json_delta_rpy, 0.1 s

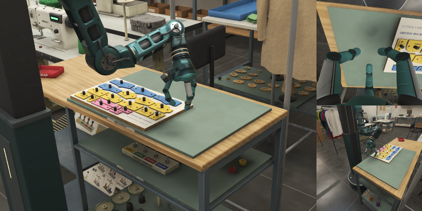R 408 -119 120, 1 1 -100, 35 94 2, 50, tips 0 -34 152, 29 17 152, -28 16 152. Base. Camera -480 -1097 725, 56 71 -42, 77 -64 -5

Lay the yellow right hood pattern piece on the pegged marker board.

{"arm": {"position": {"x": 3.5, "y": -16.6, "z": 1.1}, "rotation": {"roll": 0.1, "pitch": 0.2, "yaw": -2.3}}}
